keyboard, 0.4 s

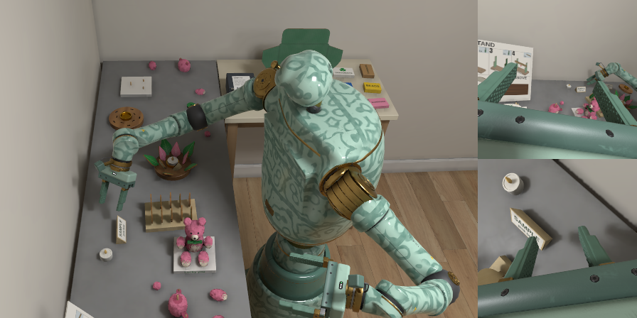R -328 1290 1113, -22 84 -50, -89 5 46, 58. L 174 951 624, -96 8 25, 25 -6 97, 110. Base. Camera 1363, 5 69 72, 100 -7 0

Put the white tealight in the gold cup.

R> d6 f2 s101 k2 q7 j3
